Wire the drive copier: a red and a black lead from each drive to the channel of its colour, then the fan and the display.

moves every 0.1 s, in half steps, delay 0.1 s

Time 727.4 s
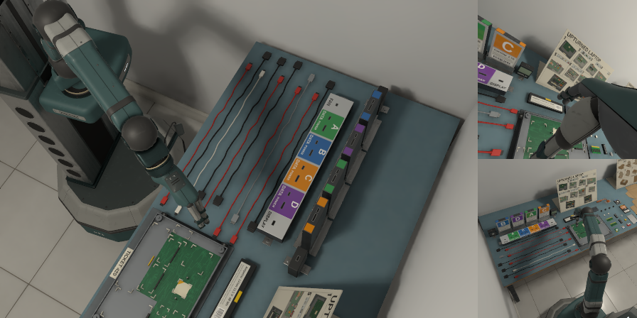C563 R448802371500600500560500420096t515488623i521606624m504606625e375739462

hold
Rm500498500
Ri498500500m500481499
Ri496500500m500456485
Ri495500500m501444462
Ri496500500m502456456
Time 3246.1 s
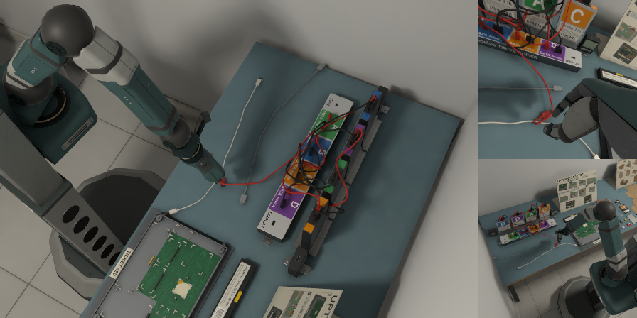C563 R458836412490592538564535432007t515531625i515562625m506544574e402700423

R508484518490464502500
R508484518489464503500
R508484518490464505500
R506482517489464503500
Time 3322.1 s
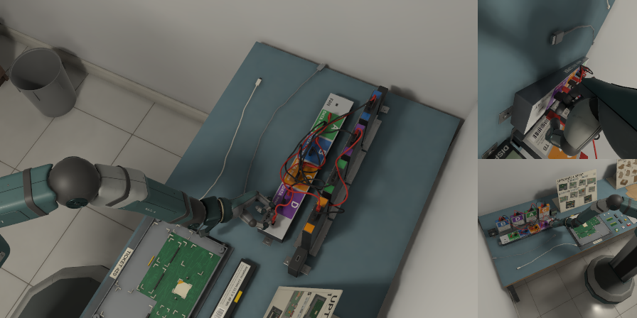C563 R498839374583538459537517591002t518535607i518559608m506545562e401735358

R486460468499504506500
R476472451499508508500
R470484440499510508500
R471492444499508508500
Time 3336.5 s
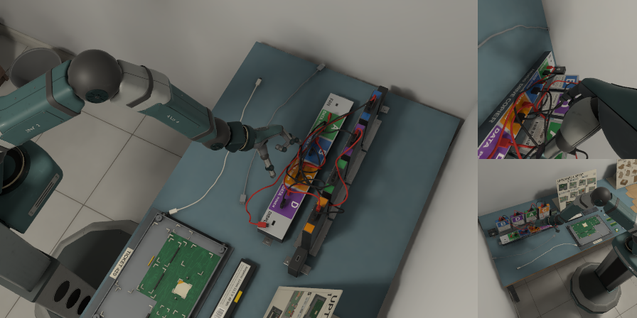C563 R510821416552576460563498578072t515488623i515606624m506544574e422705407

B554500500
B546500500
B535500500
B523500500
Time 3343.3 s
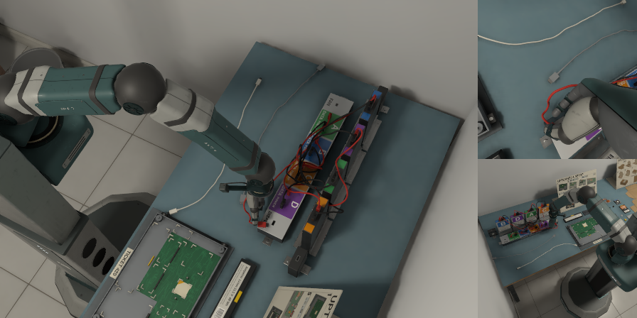C563 R486844377493580440509560579007t515530624i515563625m506543574e436716396

hold
hold
R500510493
R498520487
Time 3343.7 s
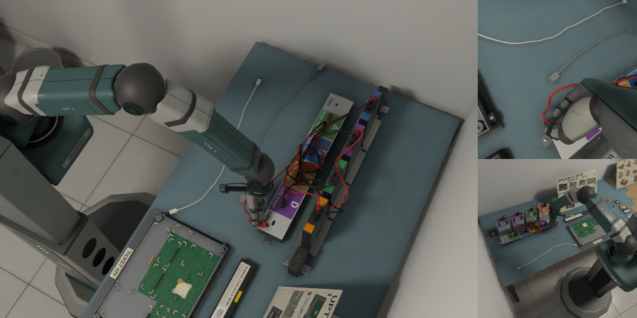C563 R486844376493580440509560579007t515530624i515563625m506543574e436716396

R499516488
hold
hold
hold
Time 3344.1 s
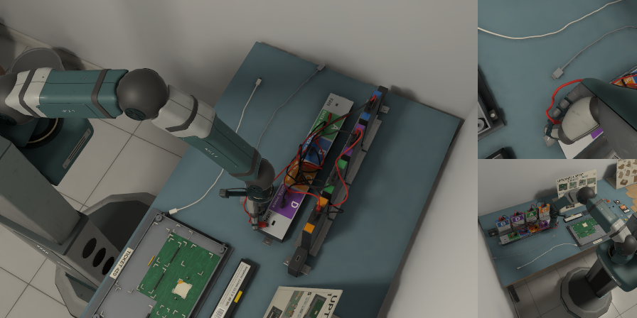C563 R485847375493580440509560579007t515530624i515563625m506543574e437718395

hold
R498502501
Rt501504499i501497499m500500499
Rt500504500i500496500m500500501
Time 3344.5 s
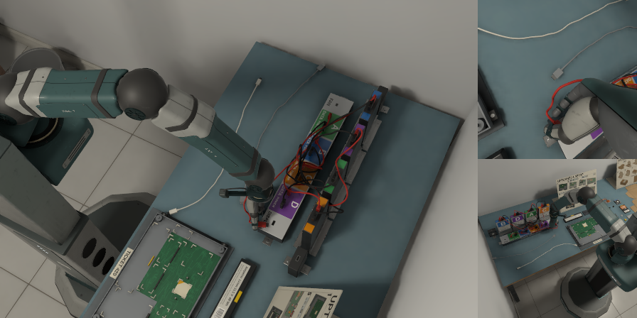C563 R485847375493580440509560579007t515531624i515563625m506543574e437718395

hold
Rt500502501i500498501m500500501
Rt500503500i501496500
Rt500504500i501496500
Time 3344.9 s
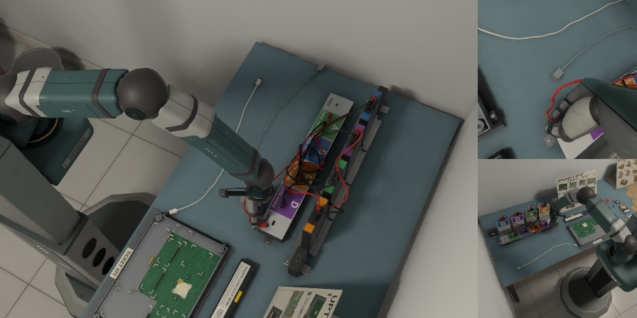C563 R485847375493580440509560579002t515534624i516559625m506543575e437718395

Rt500505500i501495500
Ri500496500
Rt500504500i500495500
Rt499505500i500495500
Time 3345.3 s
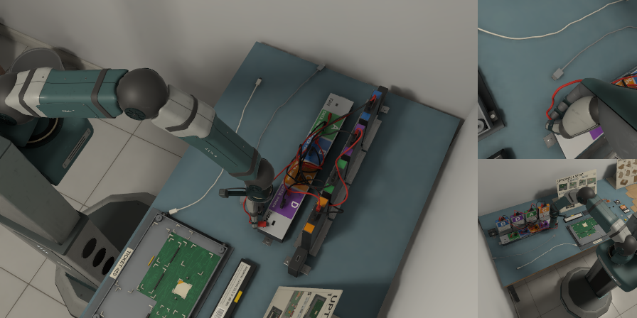C563 R485847375493580440509560579000t515538625i516555626m506543575e437718395

Rt500506500i501494499
Rt500508499i501493498
Rt500506498i501495498
Rt501510497i502490497m500500498
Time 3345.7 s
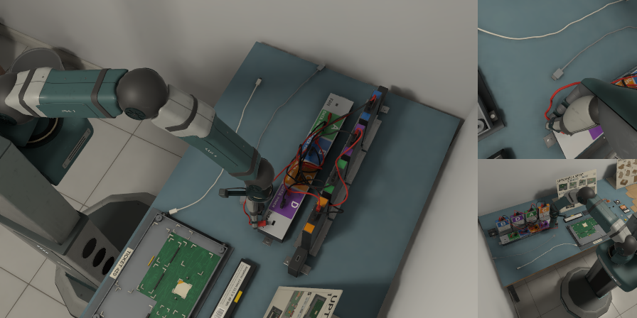C563 R485847375493580440509560579000t515539626i516554626m506543575e437718395

Rt501511496i502489496m500500497
Rt500510497i501492498m500500497
Ri501491497m500500497
Rm500500497
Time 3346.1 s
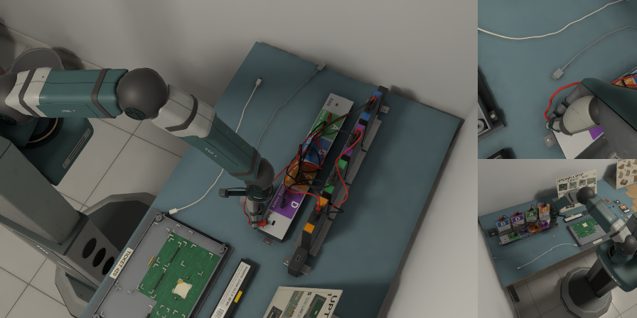C563 R485847375493580440509560579000t515539625i516553626m506543572e437718395

Rm500500497
Rm500500497
Rm500500497
hold
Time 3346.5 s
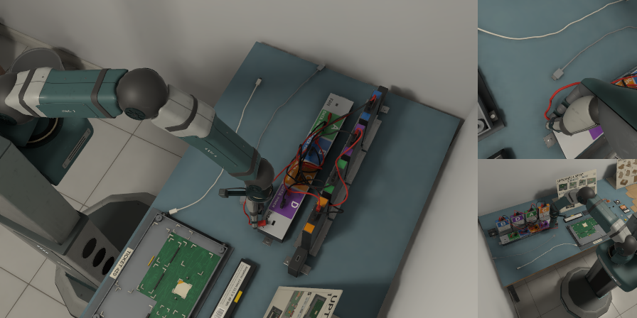C563 R485847375493580440509560579000t515539625i516553626m506544568e437718395

Rm500501498
hold
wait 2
R498494501
R496488501
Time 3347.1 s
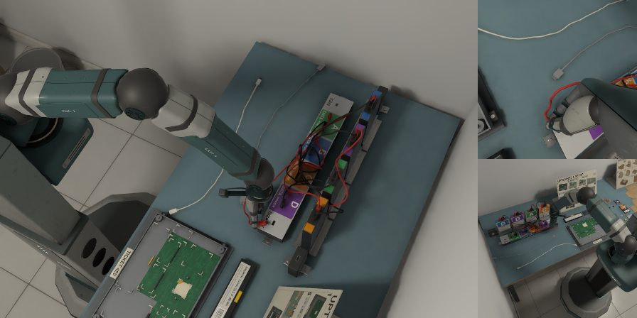C563 R485847375493580440509560579000t515539625i516553626m506545566e437717395

R494484502
R496484501
R496490501
hold
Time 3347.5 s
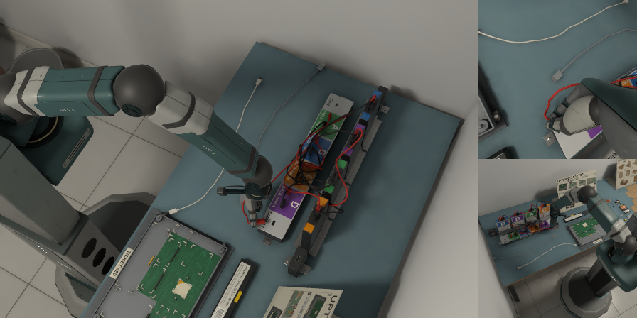C563 R484844375493580440509560579000t515539625i516553626m506545566e436714395

Rt501510497i502490497m500500499
hold
hold
Rt500506497i500495498m500499502
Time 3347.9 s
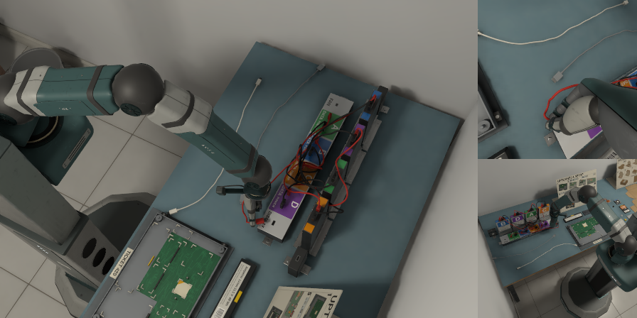C563 R484843375493580440509560579000t516539626i517553626m506545565e436714395

Rt499498498i499504499m500499506
Rt499493499i498510500m500499508
Rt500493499i499512499m500500506
Rt500493500i499511499m500500502
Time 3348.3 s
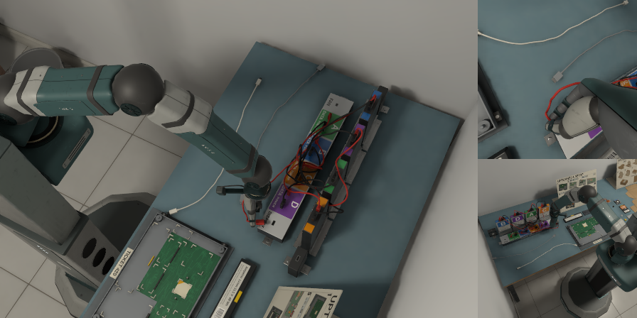C563 R484843375493580440509560579001t515535624i516557626m506543571e436714395

Rt500497500i499505500m500500502
Ri500501500
hold
Ri500499500
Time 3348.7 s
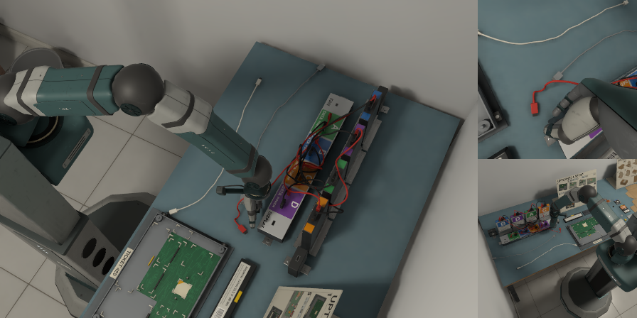C563 R484843375493580440509560579008t515530624i515564625m506543574e436714395

hold
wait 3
R493472498499514496500
R485448496498530491500
R477450499498536487500
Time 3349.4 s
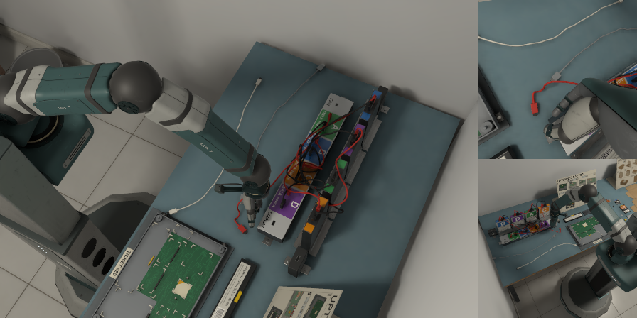C563 R482838375490580441519560577008t515530624i515564625m506543574e433709395

R478468504498534484500
R480480507498532481500
R480486510499532478500
R477488512501530477500
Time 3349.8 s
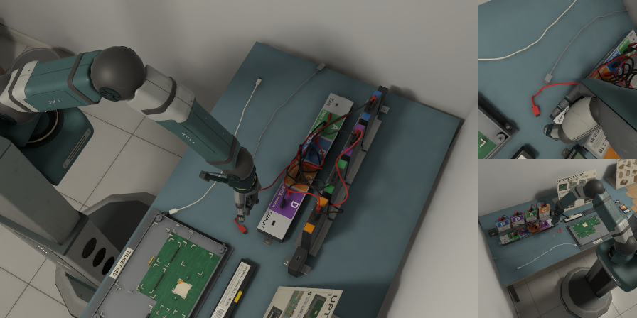C563 R478833376487581443546556569008t515530624i515564625m506543574e428699396

R476486515502530476500
R476486515502530476500
R476484515505528476500
R474482515505528476500
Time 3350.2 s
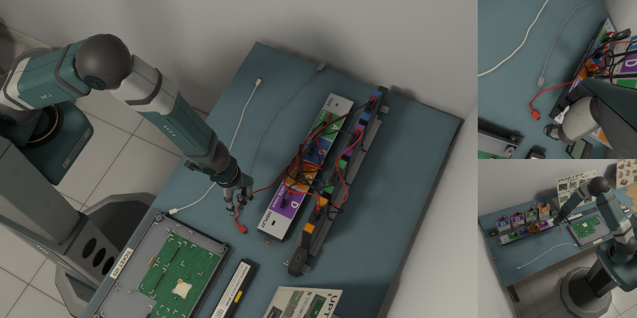C563 R473830379489584447569545557008t515530624i515564625m506543574e423692397

R474480515506526478500
R483488510504516485500
hold
hold
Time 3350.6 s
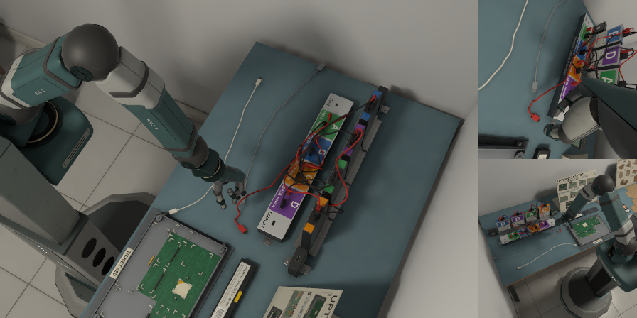C563 R469827382492587451580535549008t515530624i515564625m506543574e420689398

R502500499
hold
Rt500496501i499506502
Rt500483503i499520503
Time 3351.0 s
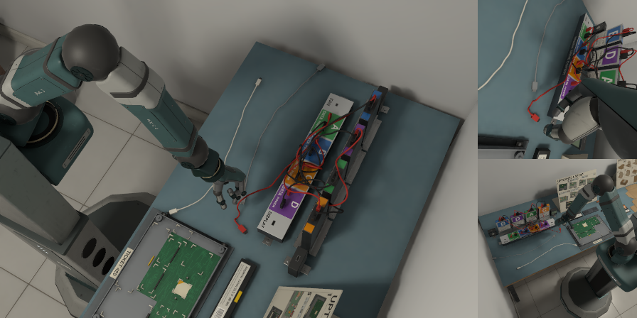C563 R469827382492587451580535549009t515530624i515565626m506543574e420689398

Rt500468501i499533500
Rt500463498i500534497
Rt500472496i501524496
hold
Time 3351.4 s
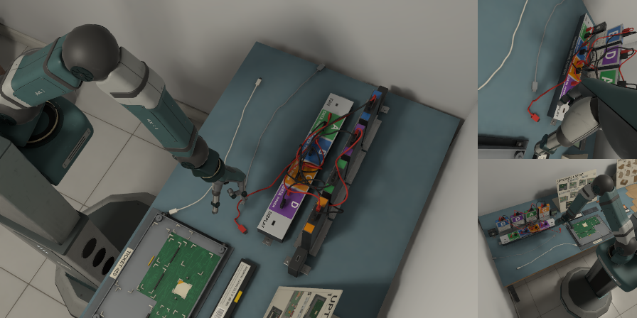C563 R469827382492587451580535549064t515493625i514602625m506543574e420689398

hold
hold
B499500500
B492500500
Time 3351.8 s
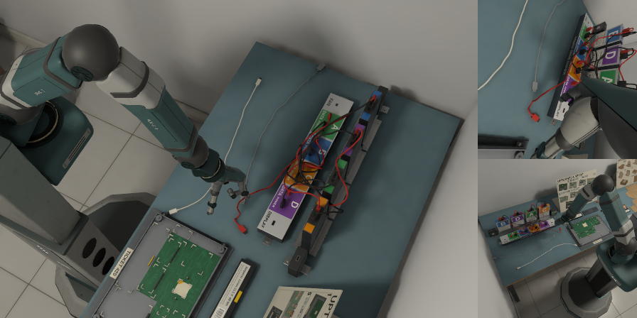C563 R469827381492587450580535549071t515488623i515604624m506543574e420689398

B478500500
B463500500
B451500499
B444500499
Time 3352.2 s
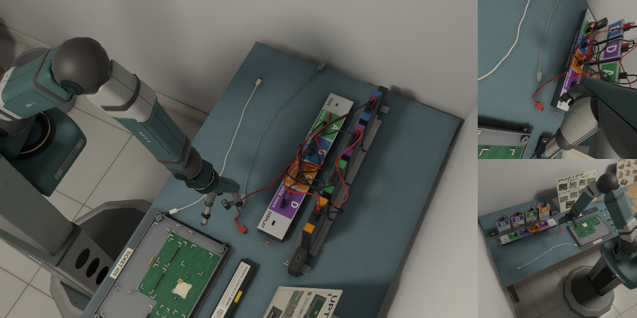C563 R463827369492587450580535549071t515488623i515604624m506543574e414689386

B441500499
B442500500
B448500500
B459500500
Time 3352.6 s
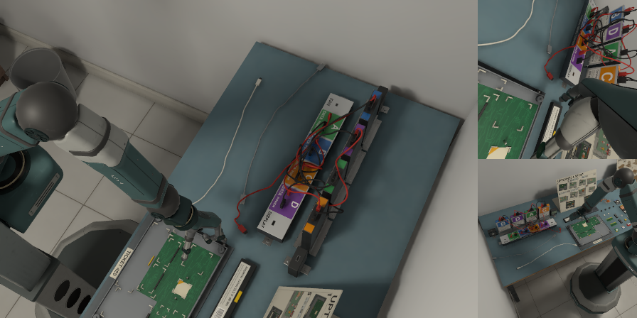C563 R452827347492587451580535549071t515488623i515604624m506543574e403689364

B473500500
B488500500
hold
hold
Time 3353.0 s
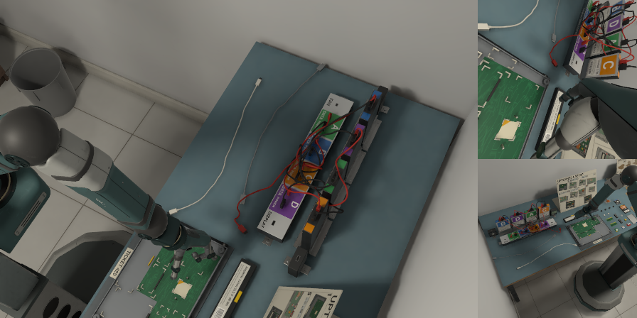C563 R449827341492587451580535549071t515488623i515604624m506543574e400689358

R500500500
hold
hold
hold
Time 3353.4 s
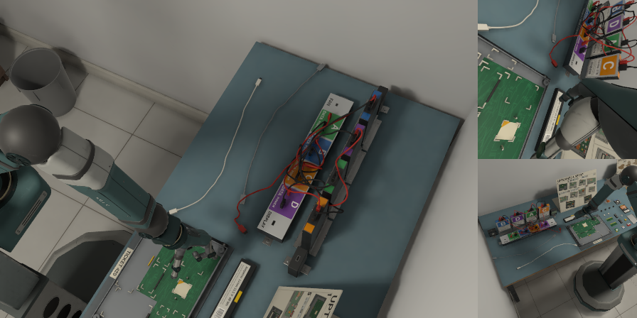C563 R449827341492587451580535549071t515488623i515604624m506543574e400689358

R526520528499494488500t501504501i500495501
R552538553499490478500t501512501i500487501
R561548572498486474500t501513501
R559546579500486473500t500512499i500492499
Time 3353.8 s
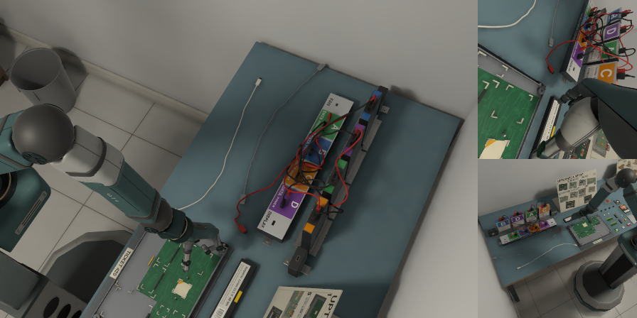C563 R458834350506586450580526553055t516498624i515592626m506543574e406696362

R549544583500486473500t500511493i500492490
R545542587502484473500t499513486i500489484
R536540588502486473500t500511484i501489483
R528536581504486475500t501511488i501491490
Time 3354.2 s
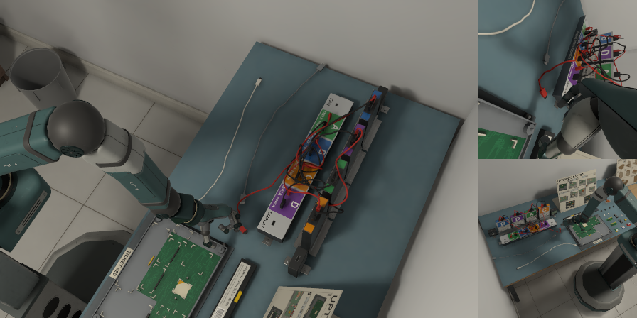C563 R468843367527584452578511562033t515513613i516579611m506543574e414707372

R518530571504488479500t501512494i501490497
R513522558504490485500i501489499
R506512535503494490500t501509499i501495500
Rt501503500
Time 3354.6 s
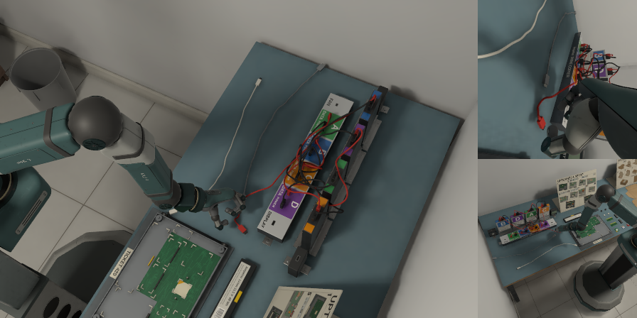C563 R472847378539581456574501567016t516525607i517568608m506543574e417715379

Rt500497499i500498499m500500499
R498500501t500497500i500497500m500501500
Rt500501500m500501500
Rm500500501
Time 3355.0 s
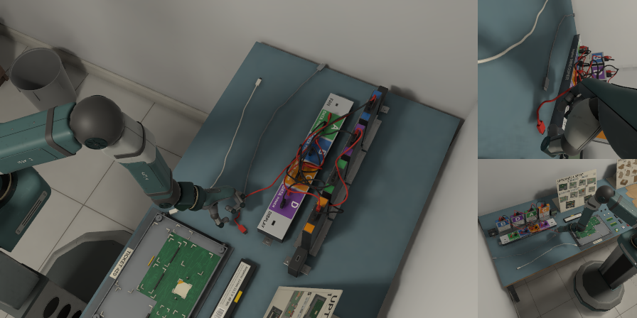C563 R471847379540581456574500567016t517524607i517566608m506544574e417716379

hold
R507514492499500498500t500503499i500496499m500500499
R520538477496500495500t500501499i500498499m500500499
R526550471494502495500t501505498i501495498m500500497
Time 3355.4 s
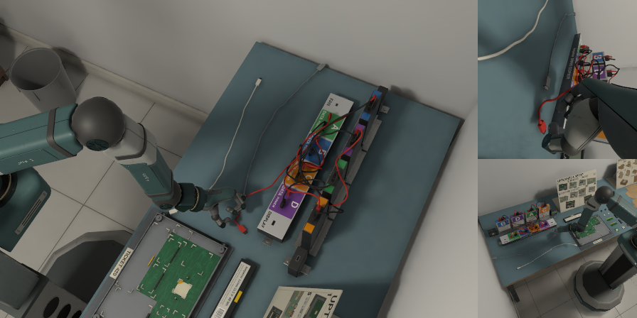C563 R473851377541580455574500567011t517528606i518564607m506544574e419720378

R522544473495500496500t501500500i500502500m500500501
R514528482498500497500t500500501
hold
R502502499499500498500
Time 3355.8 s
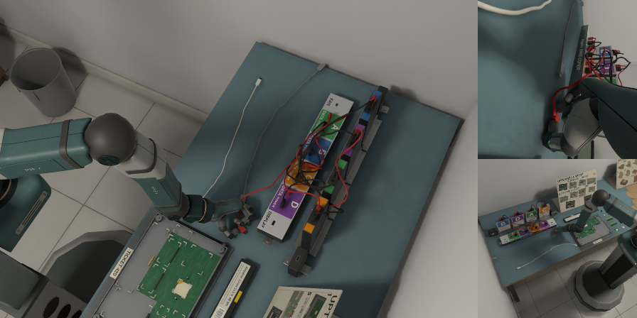C563 R477857373542577453575500566010t517529606i518565607m506544574e421727375

hold
R500502500500500500500t500504501i500496501
hold
Rt501504500
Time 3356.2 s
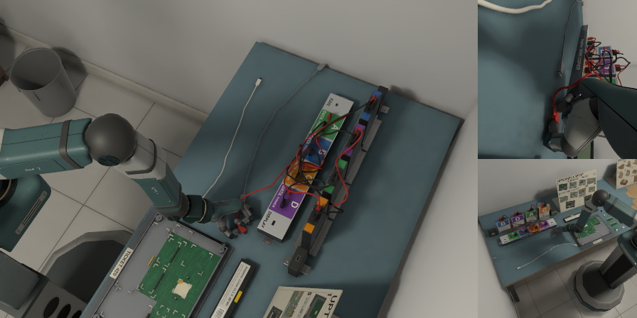C563 R477857373543577453575500567007t517531607i518563608m506544574e421727375

Rt501503500i501495500
Ri501495500
Rt501498500
Rt500500499i500498499
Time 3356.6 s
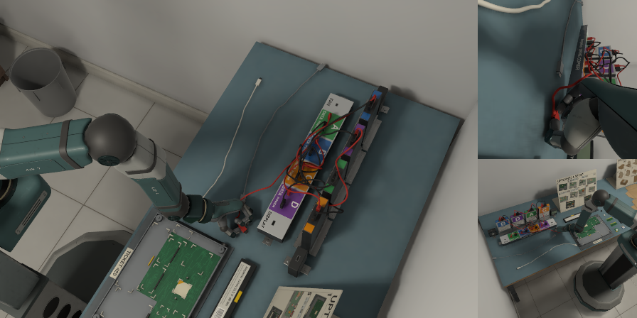C563 R477857373543577453575499567003t517533607i518560608m506544574e421727376

Rt501505497i501494497m500500497
Rt501510495i501491495
Rt502511495i502490495m500500497
Ri502489495m500500497
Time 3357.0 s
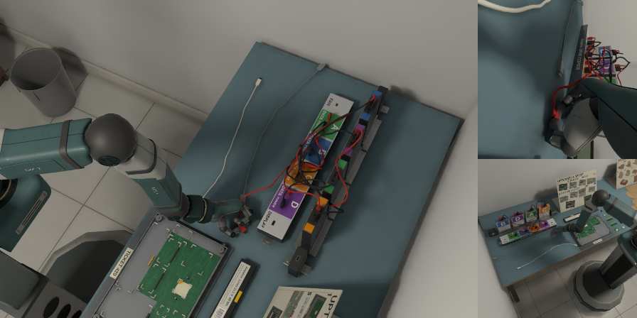C563 R477857373543577453575499566002t518534606i518559607m507544572e421727375

Rm500500497
Rt501511495m500500497
Rm500500497
hold
Rm500500497
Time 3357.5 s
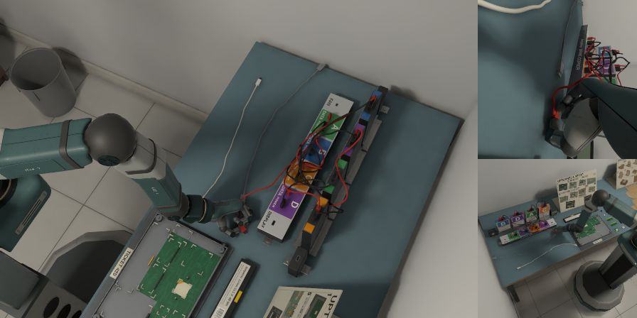C563 R477857373543577453575499567002t518534606i518559608m507544567e421727375

hold
Rm500500497
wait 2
R491502504510508510500t501509496i502490496m500501498
R483500510520516517500t501507497i502492497
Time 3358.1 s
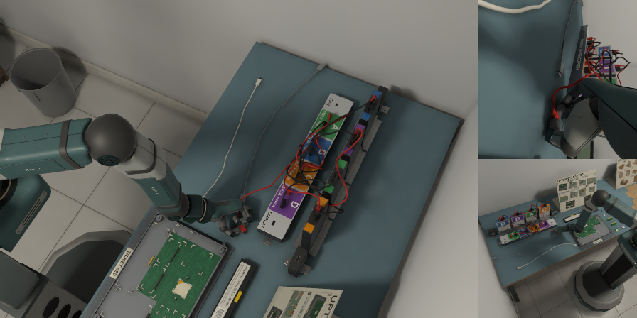C563 R476857373540580454576500565002t517534606i518559608m507544564e420726376

R476498515524522519500t501506497i501493497
R476500515526524518500t501505497i501494497
R478500514526526515500t500504498i500495497
R480500513525526514500t500502499i500497499m500500501
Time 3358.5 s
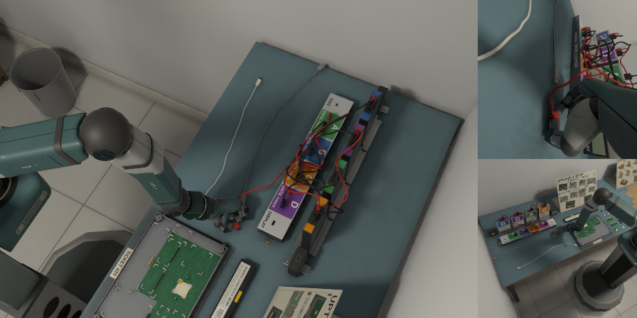C563 R471857376522591465586499551003t518534606i518558608m507545562e419722376

R480500513525526514500m500499503
R480500513524528512500m500499504
R480500513524528509500m500499504
R481500512523528508500
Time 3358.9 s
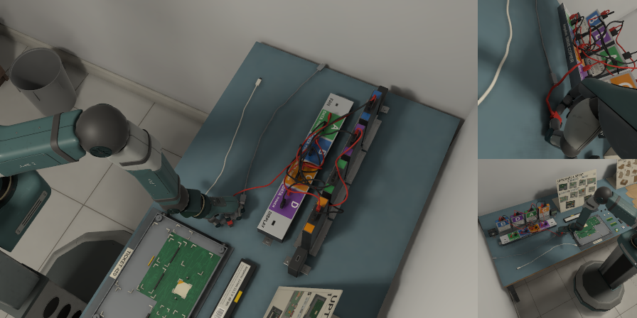C563 R466858379508598479595499532002t518534606i518559608m507544566e419719377

R481502512523530508500
R481502512524530505500
R481502512522530503500
R481502512524530502500
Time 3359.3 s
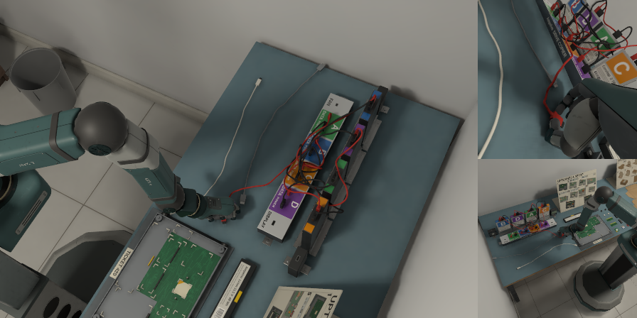C563 R462858382502600496599499511002t518534606i518559608m507544567e418719377

R480502510524530502500
R480502510524530499500
R481500512523530498500
R481502512525530496500
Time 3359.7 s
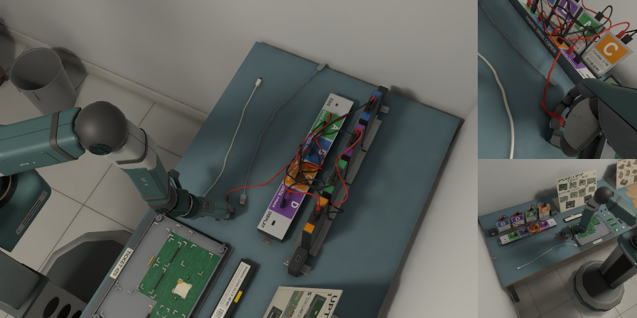C563 R458858385503599514599499488002t518534606i518559609m507544567e418719378

R480502513525528496500
R480502513525528494500
R480498510525528494500
R480494507525528494500
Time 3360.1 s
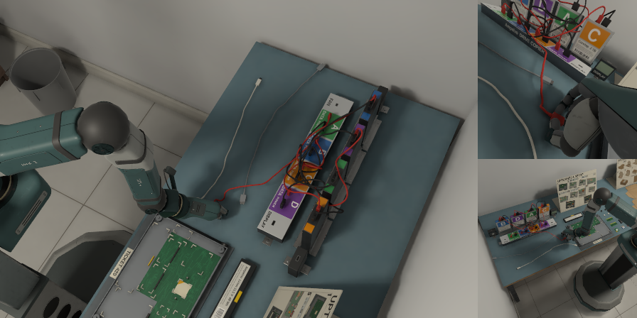C563 R454858388511595531594499467002t518534606i518559609m507544567e419721379

R487490502522526503500
R496490501519524516500
R499494498516524525500
R499496498515524526500
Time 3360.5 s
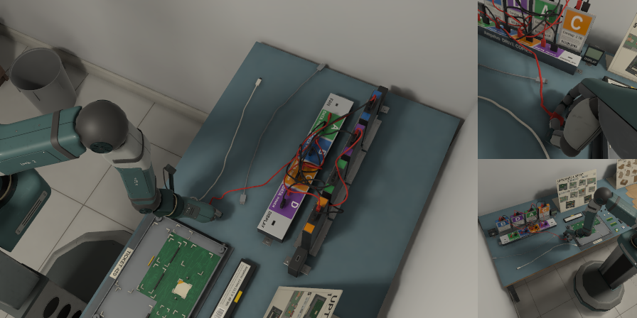C563 R452856389510590542586514451002t518534606i518559609m507544567e418718378

R496496498513524528500
R498494497512524526500
R498496497512526526500
R498498497511526524500
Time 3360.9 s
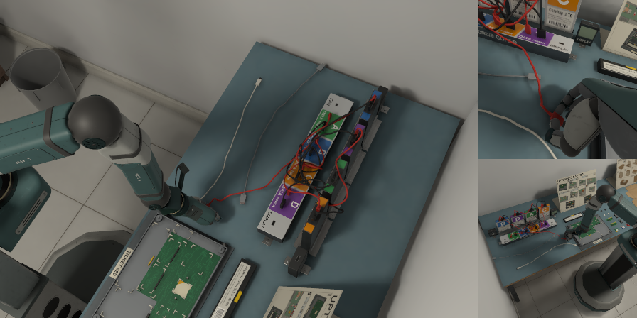C563 R451855389501587550571534438002t518534606i518559609m507544567e416713378

R498498497511528524500
R498498497508526524500
R499498498505516514500
R500498500501506504500
